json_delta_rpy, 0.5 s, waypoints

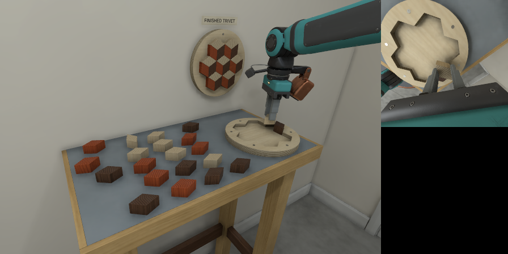R 518 -5 64, 0 0 -100, 96 -27 -1, 29. Camera -51 461 342, 85 -28 -44, -30 -95 2

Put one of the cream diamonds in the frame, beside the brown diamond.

{"arm": {"position": {"x": -0.9, "y": -2.2, "z": -20.1}, "grip": 0.21}}
